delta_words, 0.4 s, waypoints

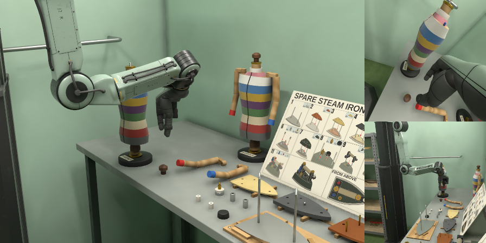R -71 441 1491, -9 100 -1, -30 -2 95, 31, tips 19 20 149, 20 88 150, 8 53 89, -14 48 79. Base. Camera 598, -1 27 96, 100 2 0

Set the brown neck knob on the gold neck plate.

R right 5 down 92 near 30 tipaway 1 ccw 8 tipright 5 close 5t500504500i500499500m500500501r500500501 B500500500
